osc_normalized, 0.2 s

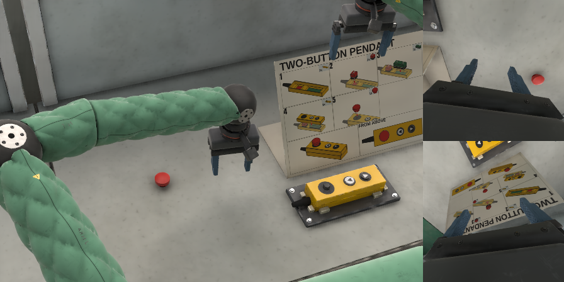R 822 -254 314, 0 0 -100, 0 100 0, 110. L 712 52 79, 0 0 -100, -2 100 0, 68. Camera -265 303 1222, 68 -14 -72, -16 -99 3

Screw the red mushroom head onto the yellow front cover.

[0.000, -0.001, 0.000, 0.000, 0.000, 0.000, -1.00, 0.066, 0.283, -0.013, -0.002, 0.000, 0.389, -0.17]
